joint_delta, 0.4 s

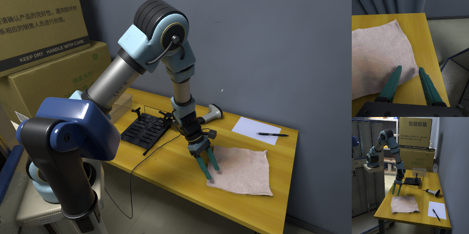R joints 85 43 20 126 92 -46 157, 197 -590 51, -46 -30 -83, -55 83 0, 45. Torso joints 643. Camera -304 -325 695, 79 -21 -57, -27 -96 -3

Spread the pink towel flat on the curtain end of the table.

R531381543512547517314522
